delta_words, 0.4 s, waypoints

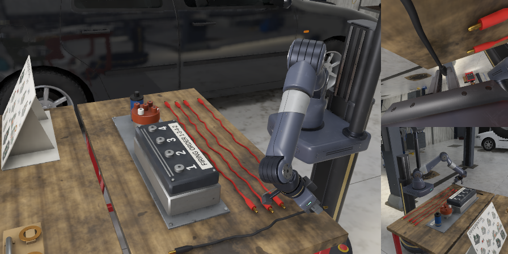R 388 723 843, 67 71 21, -29 0 96, 15. Base. Camera 779, 2 49 87, 100 -3 0

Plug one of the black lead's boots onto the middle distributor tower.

R left 3 up 145 away 5 tipnear 2 cw 15 tipleft 12 close 15
